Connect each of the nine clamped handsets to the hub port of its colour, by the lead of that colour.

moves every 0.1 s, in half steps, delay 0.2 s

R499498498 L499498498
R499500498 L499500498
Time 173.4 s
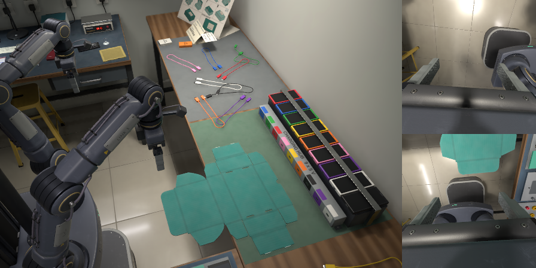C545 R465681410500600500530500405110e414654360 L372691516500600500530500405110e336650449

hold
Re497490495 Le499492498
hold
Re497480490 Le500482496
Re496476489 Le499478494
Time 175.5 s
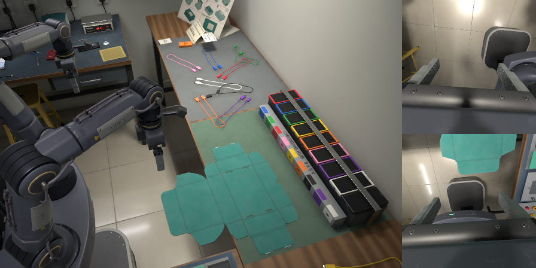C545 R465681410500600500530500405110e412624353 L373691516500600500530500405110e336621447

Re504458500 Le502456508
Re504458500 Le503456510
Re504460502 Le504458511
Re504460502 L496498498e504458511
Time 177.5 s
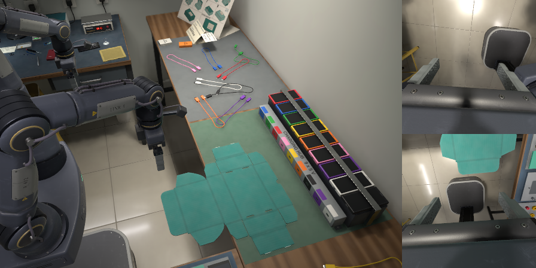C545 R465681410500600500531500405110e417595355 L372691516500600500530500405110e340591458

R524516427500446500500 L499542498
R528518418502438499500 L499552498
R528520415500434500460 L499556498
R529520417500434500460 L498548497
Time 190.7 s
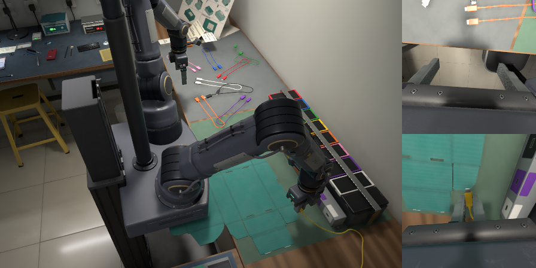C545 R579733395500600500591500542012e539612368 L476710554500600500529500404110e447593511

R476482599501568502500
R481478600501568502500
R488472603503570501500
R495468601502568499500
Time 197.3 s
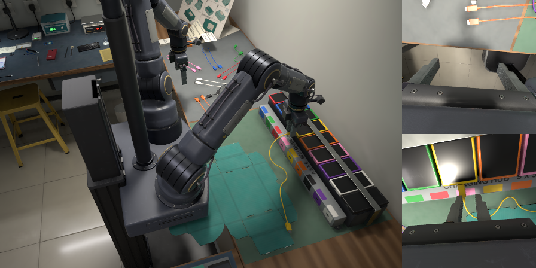C545 R586722468501600500515500401023e537617426 L476711554500600500529500404110e447593511

R482500404499564503500
R481502399499566503500
R482502401500564500500
R483502398500566500500
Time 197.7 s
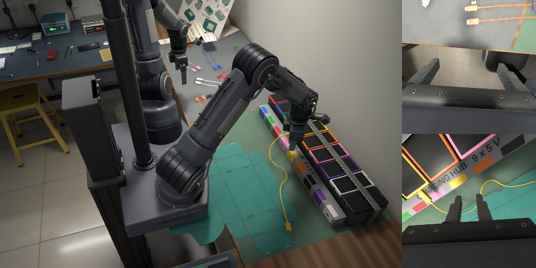C545 R582721448501600500469500405026e533609418 L476711554500600500529500404110e447593511

R483502398500566500500
R483502398500566500500
R482502401500566500500
R482502404501564502500
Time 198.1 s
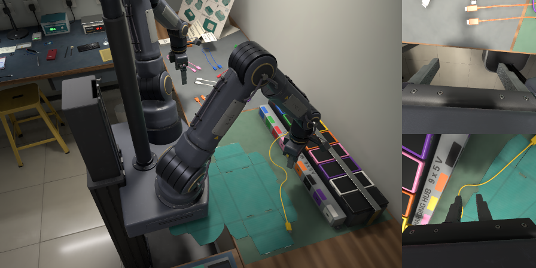C545 R579722429501600500433500426026e530605413 L476711554500600500529500404110e447593511

R482502404501562502500
R483502403500564500500
R483502405500558500500
R483504410500546500500
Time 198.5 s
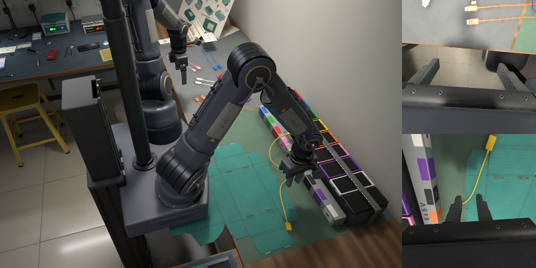C545 R576723409500600500406500465026e528602405 L476710554500600500529500404110e447593511

R487502424498528501500
R489502443498514501500
R494500466
R495500484
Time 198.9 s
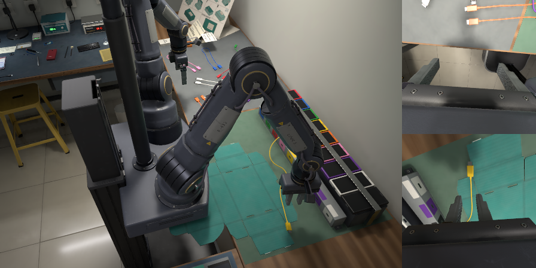C545 R573723392500600500400500494026e528601398 L476710554500600500529500404110e447593511

hold
hold
hold
hold
hold
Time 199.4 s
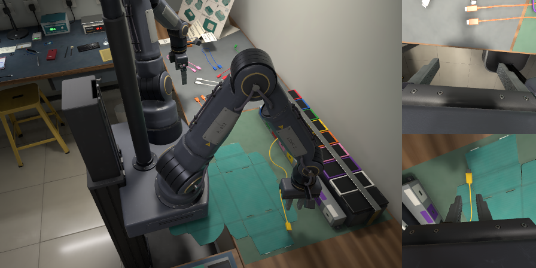C545 R572724389500600500400500495026e528600396 L476710554500600500529500404110e447593511

R500500500
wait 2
R497498499
hold
R499504498
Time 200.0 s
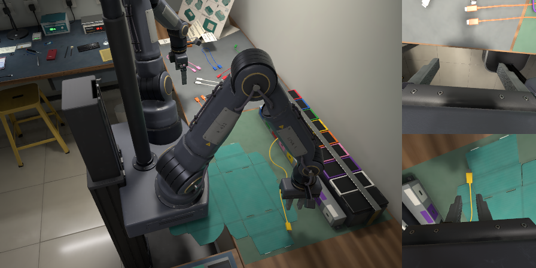C545 R572724389500600500400500495026e528601397 L476710554500600500529500404110e447593511

R499524491500498500500
R499544487500496500500
R499564482502496499500
R499576482502496499500
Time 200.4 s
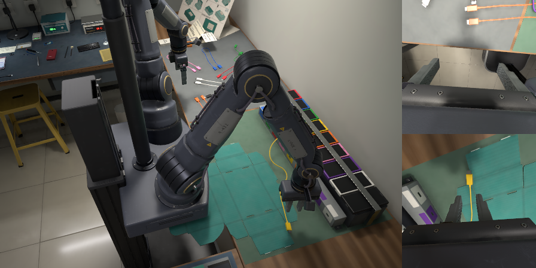C545 R572727388500600500400500494026e530602396 L476710554500600500529500404110e447593511

R498574485
R499562491
R500544496
R499530498
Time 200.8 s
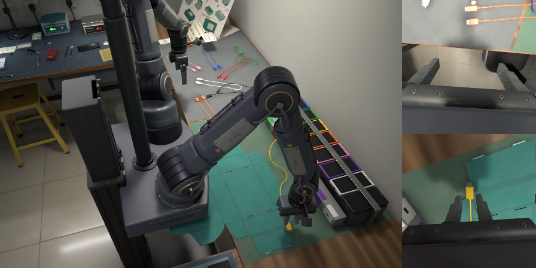C545 R572742385500600500400500492026e542610394 L476710554500600500529500404110e447593511

R497514499
hold
hold
R497498499500500500474
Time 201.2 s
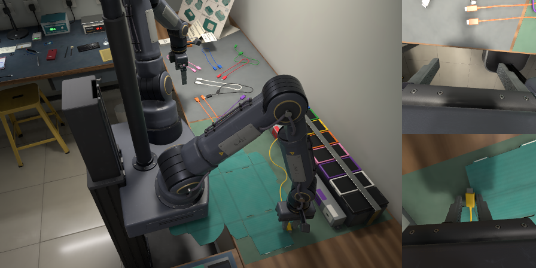C545 R572748385500600500400500492026e547615393 L476710554500600500529500404110e447593511

hold
hold
hold
hold
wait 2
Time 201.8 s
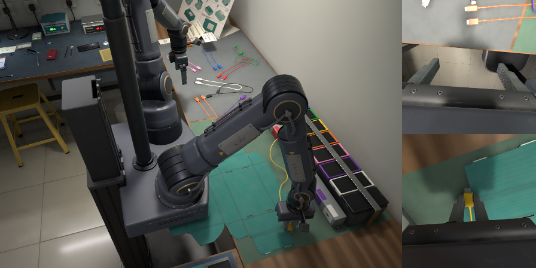C545 R572748385500600500400500492016e547615393 L476710554500600500529500404110e447593511

hold
R500476507500496500500
R500454519500490500500
R501452548499470498500
R501470574497450499500
R500482589498434501500
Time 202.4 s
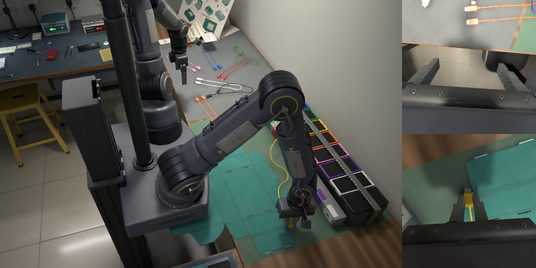C545 R572742388500600500401500486016e542610396 L476710554500600500529500404110e447593511

R501488591500430500500
R499490592500428500500
R498490590499430498500
R500490589499430498500
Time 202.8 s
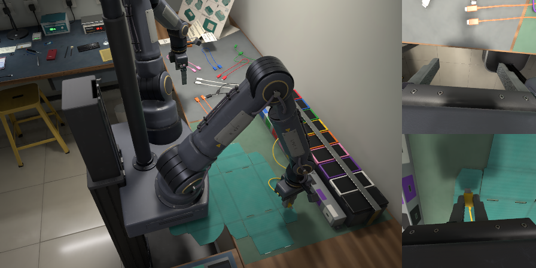C545 R573738404500600499415500448016e539609403 L476710554500600500529500404110e447593511

R500490589500430500500
R499490592502430499500
R499490592501430497500
R501492591501430497500
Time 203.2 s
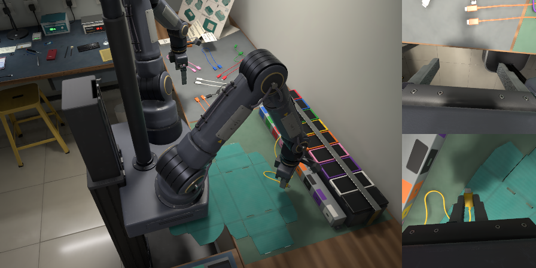C545 R573736426501600499458499409016e536610412 L476710554500600500529500404110e447593511

R503496590502430499500
R508508584502438499500
R514520573502448499500
R518530550502466499500
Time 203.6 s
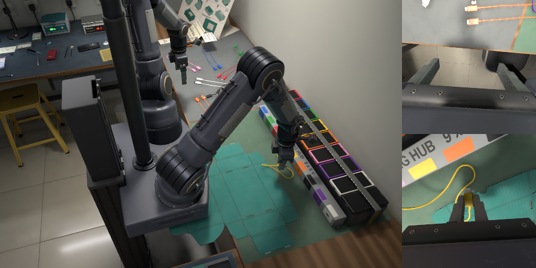C545 R573735443503600500502500400016e536612416 L476710554500600500529500404110e447593511

R520532525
R514520508500498500500
hold
R499498498
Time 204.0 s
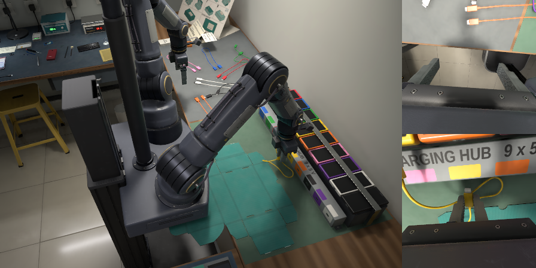C545 R577741455503600501528500404016e541619422 L476711554500600500529500404110e447593511

hold
R502500499
R507500500
R513500502501500497500
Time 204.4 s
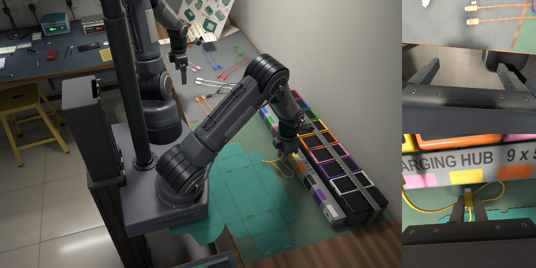C545 R578742455503600501528500404016e542620422 L476710554500600500529500404110e447593511

R514498503
R513496502
R513496502
R515496502500500500500
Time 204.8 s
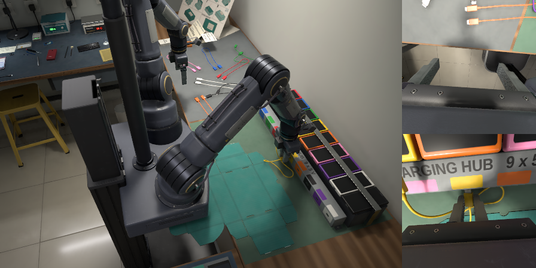C545 R580742456504600501528500404016e543621423 L476711554500600500529500404110e447593511

R521496504
R526496505
hold
R527498507
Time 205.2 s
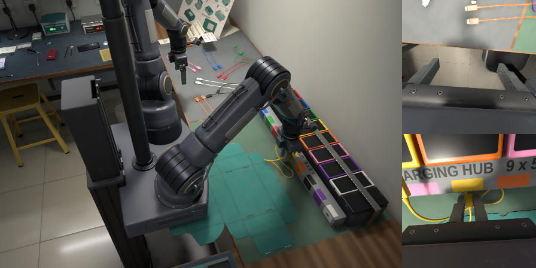C545 R581742456501600500528499404016e544622423 L476710554500600500529500404110e447593511

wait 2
R531498505
R533496504
R534496505
hold
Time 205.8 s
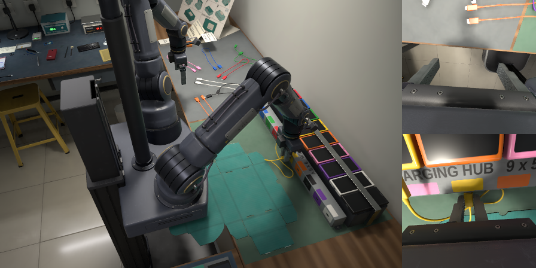C545 R581741456500600499528499404016e544623422 L475710554500600500529500404110e447593511

hold
R517500501
R501502497
R492502495
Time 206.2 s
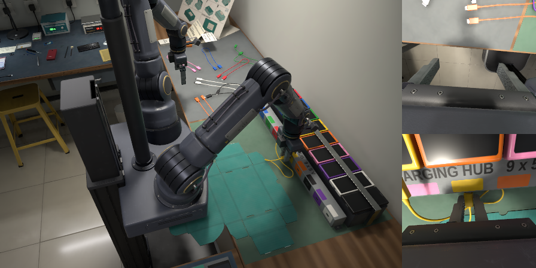C545 R581741456499600499528499404016e544623422 L475710554500600500529500404110e447593511

R487500494
R487498494
hold
hold
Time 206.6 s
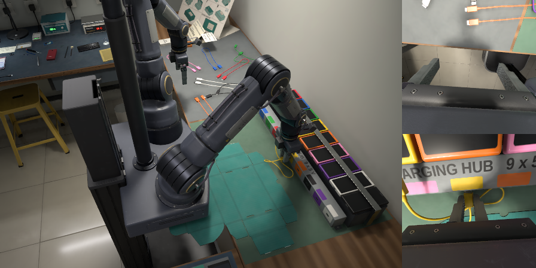C545 R579742455504600501528500404016e542620423 L476711554500600500529500404110e447593511

hold
R502500499
R505502501
R510502501
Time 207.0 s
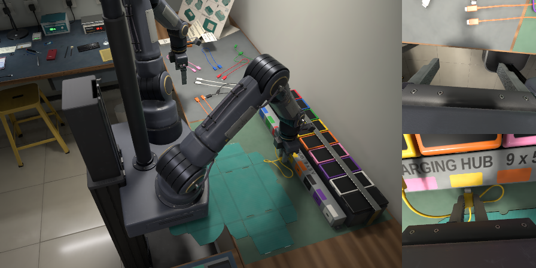C545 R579742455504600501528500404016e542620423 L476710554500600500529500404110e447593511

R511498503
R507498500
hold
hold
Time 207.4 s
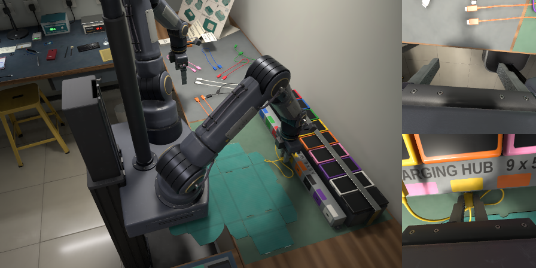C545 R581742456503600501528500404016e543622423 L476711554500600500529500404110e447593511

R507496500
R513496502
R519496505
R525496506502500496500
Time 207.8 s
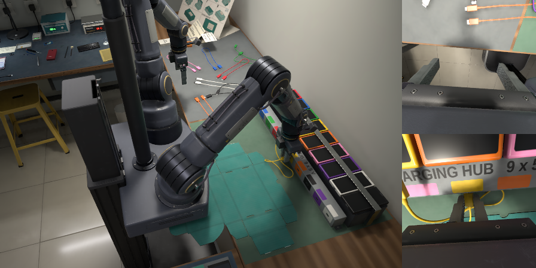C545 R581742456502600500528500404016e543622423 L476710554500600500529500404110e447593511

hold
hold
hold
R529496506
R532494506
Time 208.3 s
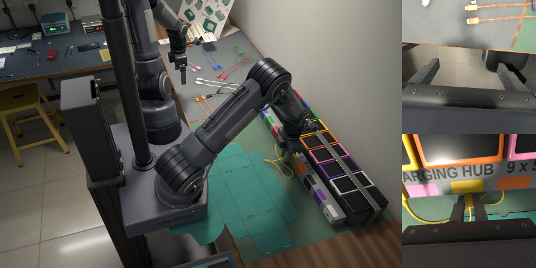C545 R581742456500600500528500404016e545623422 L475710554500600500529500404110e447593511

hold
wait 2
R536494509
R538494510
hold
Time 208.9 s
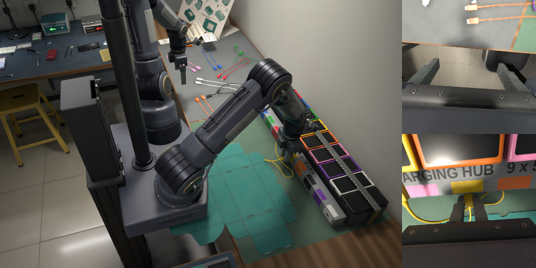C545 R581742456499600500528500404016e545624422 L475710554500600500529500404110e447593511

hold
hold
R542492512
R545492513
R547492512
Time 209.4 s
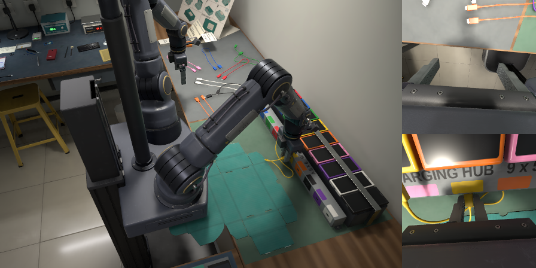C545 R581742456498600499528500404016e545624422 L475710553500600500529500404110e447593511

hold
hold
R521496504
R513498502
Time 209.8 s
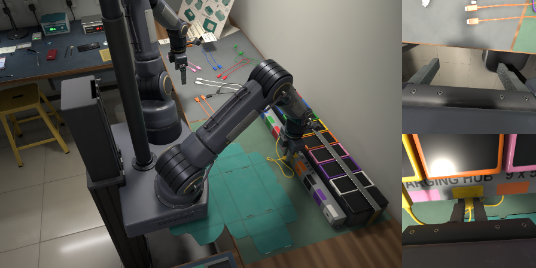C545 R583742456499600499528499404015e546624423 L476710554500600500529500404110e447593511

R503500501
R496500498
R493500497
hold
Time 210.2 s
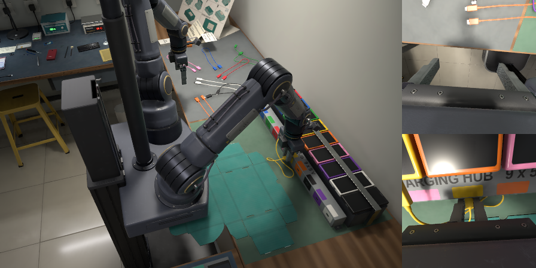C545 R583742456502600500528500404015e545623423 L476710554500600500529500404110e447593511

hold
R493500497500500500512
hold
hold
